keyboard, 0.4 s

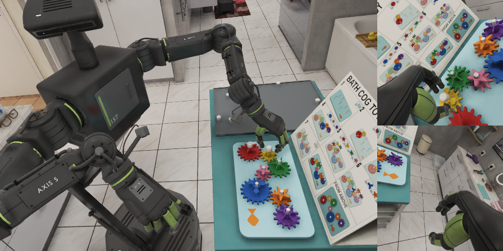R -133 556 334, -1 100 0, 82 1 -58, 45, tips 15 17 124, 24 76 125, 7 77 125, -10 40 66, -22 39 59. L 192 670 646, 1 100 0, -90 1 45, 34, tips 16 -22 124, 21 -72 125, 3 -69 125, -10 -42 58, -22 -41 53. Base. Camera 738, -8 64 76, 99 12 0

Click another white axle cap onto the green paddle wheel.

L> a7 r23 w16 e2 z22 thumb -1 1 0 index 1 -1 1 middle 2 -3 0 ring 0 1 4 little 0 0 2
